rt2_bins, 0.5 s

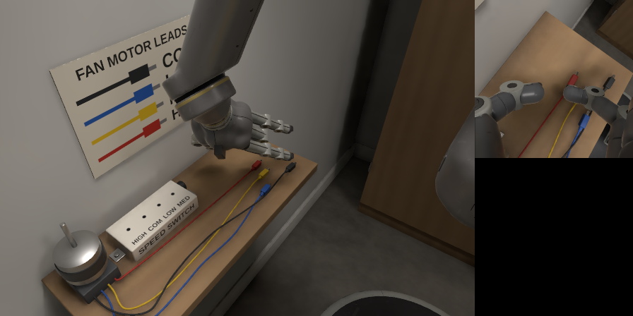R 544 99 934, 25 -52 -81, -83 -55 10, 23, tips 0 -24 158, 30 116 165, 0 22 160, -30 116 165. Camera 146 535 1399, 51 -57 -65, -76 -65 -3

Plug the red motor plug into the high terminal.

0 114 102 98 128 128 130 217 128 128 128 128 128 128 128 128 128 128 128 128
